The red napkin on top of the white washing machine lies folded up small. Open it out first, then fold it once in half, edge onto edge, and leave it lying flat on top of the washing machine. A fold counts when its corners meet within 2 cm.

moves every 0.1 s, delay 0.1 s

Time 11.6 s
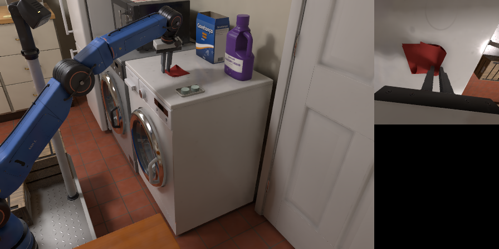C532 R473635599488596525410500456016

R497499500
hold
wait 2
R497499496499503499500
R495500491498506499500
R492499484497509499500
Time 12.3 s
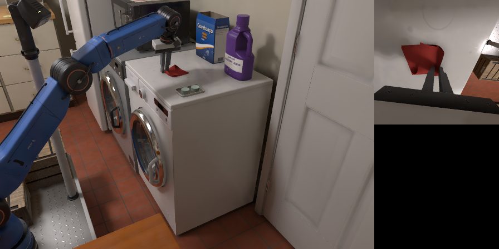C532 R472635598488596524410500457014

R491500479497512499500
R491500476497514498500
R491500476496515499500
R491500476496514499500
R491500477496514499500
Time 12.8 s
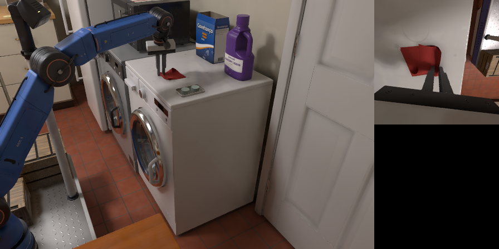C532 R468635588495597522403500477014

R491500479496512499500
R493500484496510500500
R496500490498506500500
hold
hold
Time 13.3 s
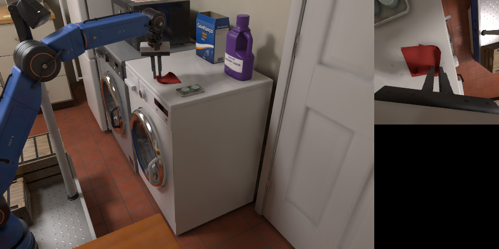C532 R465635579499598518400500496014

hold
hold
R498491500499500500511
R499482500499500500517
R499471500500499500500
R501465501502497501500
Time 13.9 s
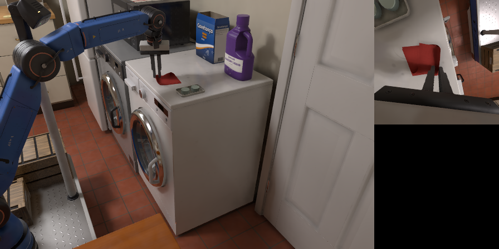C532 R464632578500599517400500497020

R504465501505492501500
R507471502508487502500
R508475501509485502500
R508477501509486502500
R505481501507489501500
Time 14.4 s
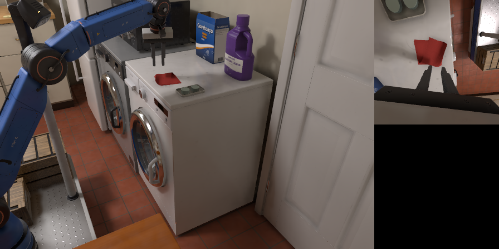C532 R467617579494596526402499481031

R503487501504492501500
R500493502502496500500
R500497500
hold
R499498500
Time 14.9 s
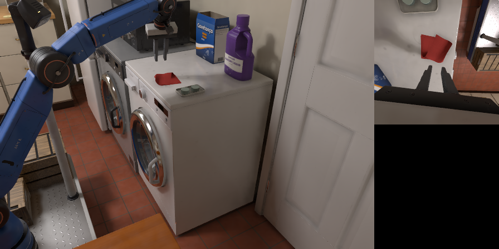C532 R469612579490594532405500469031

R499499502500499500493
R503505506501497501500
R508512510501494501482
R514520516501491502500
R517524520502488502476
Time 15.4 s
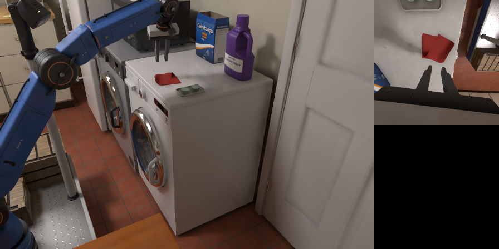C532 R471615581487594532406499465031

R517527520502488503500
R513525516501489503500
R508522511500492503500
R504520506498495503500
R500517502497498503500
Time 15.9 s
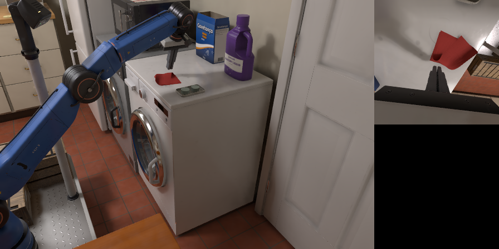C532 R479628589477592531415496448003

R499515501497499502500
R498508499499499501500
hold
hold
R499499501
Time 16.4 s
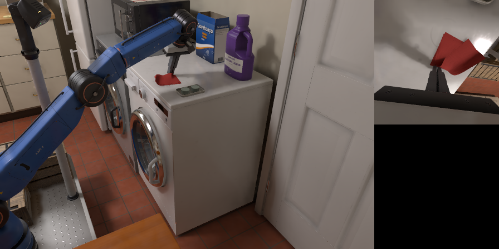C532 R479634590473592527416492446003

hold
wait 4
R499499501
hold
hold
R498499500
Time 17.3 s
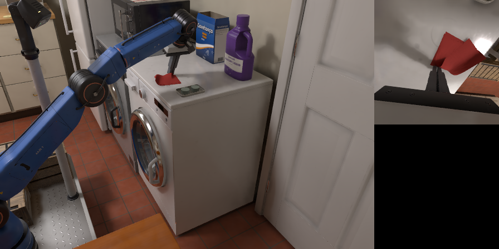C532 R479635590474592527416492446003

R498500500
hold
R499500500
R499500500
R499498500
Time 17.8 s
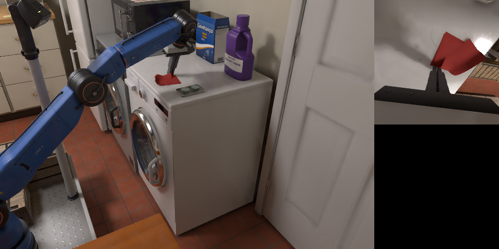C532 R479635590474592527416492446003

hold
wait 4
R499499500
R499500500
R499501500499500500511
R499501499497499498500
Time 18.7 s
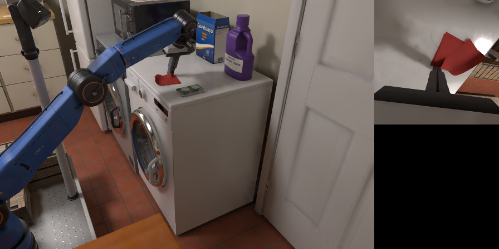C532 R479635590474592527416492446003

R499501499494499495521
R498501499493499493500
R498502499493498492532
R497502499493497493500
R497502499493497493520
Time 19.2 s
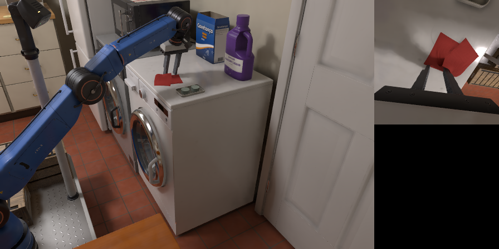C532 R479635589482597518417495444045

R497501498495497496500
R497501497497496498521
R498500496499496500500
R498501496499496500520
R499500495499496501500
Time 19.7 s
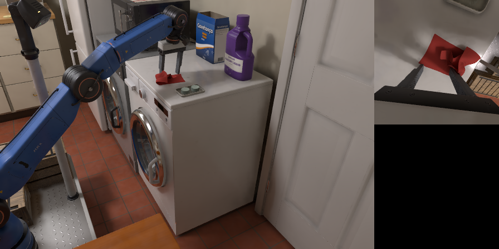C532 R479636588487598512420497440098

R499500496499495501521
R499500495500495501500
R498501495500496501500
R497500496499498501500
R498500498
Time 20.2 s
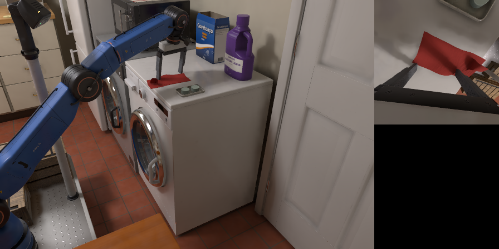C532 R479635585486598511425497434126

hold
hold
hold
hold
R498490500501501499500
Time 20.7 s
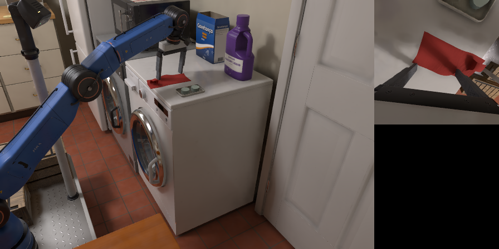C532 R479635585486598511425497434126

R499479498503502497500
R500466491505505498500
R503461484507509501500
R506461478508512504500
R507463476509514506500
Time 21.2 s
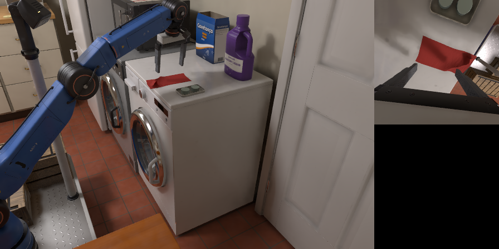C532 R480622581488597520419502441126

R507466476508514507500
R506470478507512506500
R504478484505509504500
R502483489504506503500
R500490495
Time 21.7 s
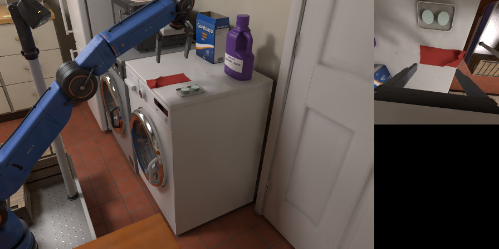C532 R483608570485593534409500459126

hold
hold
R495506505497499499472
R491516510495496498460
R487527517491493496460
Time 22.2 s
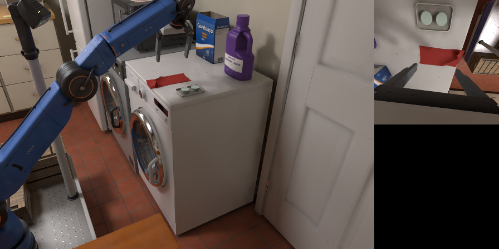C532 R483609570484593533409499459126

R485532519489492495460
R485535521489492496460
R487533517491493496460
R490529512493495497460
R493523506496497498460
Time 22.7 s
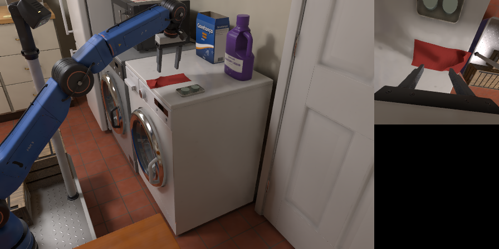C532 R477626579488598515415497448066

R497520503498499499460
R499516501500500500464
R499509500
hold
hold
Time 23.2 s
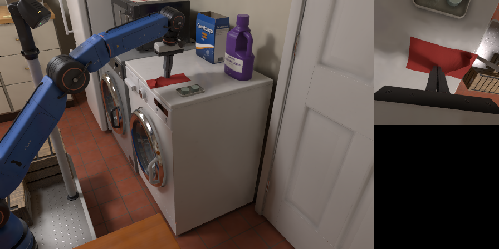C532 R476635580488598513415497447003

hold
R499498500
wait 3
R499499500
hold
R499500500
hold
R499500501
hold
